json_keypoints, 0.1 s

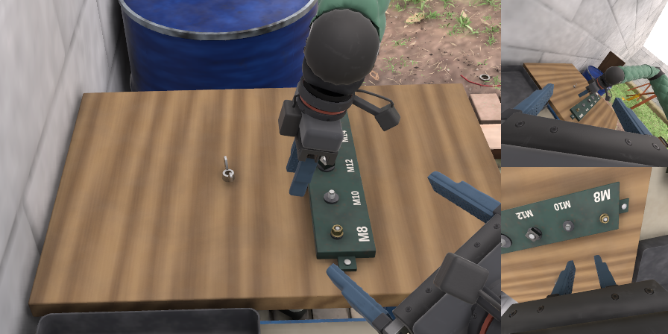R 717 -264 931, 22 -4 -97, 19 98 1, 36. L 726 32 1135, 26 -94 -23, -86 -33 40, 110. Camera 932 389 1575, -16 -72 -68, -97 24 -1
{"right": {"points": [690.8, -259.8, 1047.5, 711.9, -291.8, 930.3, 722.8, -236.5, 930.7]}, "left": {"points": [694.3, 144.5, 1161.8, 670.0, 10.2, 1160.4, 781.3, 53.5, 1109.0]}}

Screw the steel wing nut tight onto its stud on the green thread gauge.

{"right": {"points": [696.1, -277.1, 1045.9, 732.5, -310.9, 933.1, 725.9, -255.2, 928.3]}, "left": {"points": [694.3, 144.3, 1161.6, 670.1, 10.0, 1160.3, 781.4, 53.4, 1109.0]}}
